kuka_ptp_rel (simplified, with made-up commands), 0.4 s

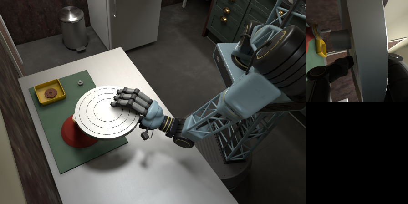R joints -63 55 -23 130 76 -86 18, 641 177 187, 87 -44 24, -29 -6 95, 2, tips 0 -17 175, 30 4 176, 0 8 177, -30 13 179. Torso joints 527. Camera 649 718 892, -15 -59 -79, -99 14 8

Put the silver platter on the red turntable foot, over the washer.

PTP_REL {A1 5.81, A2 1.85, A3 -3.13, A4 -6.60, A5 -5.64, A6 3.83, A7 -2.51}
GRIP(0.0)
SET_index({index_x 0.0, index_y 1.2, index_z 0.1})
SET_middle({middle_x 0.0, middle_y 1.2, middle_z 1.3})
SET_ring({ring_x 0.0, ring_y -0.1, ring_z -1.0})
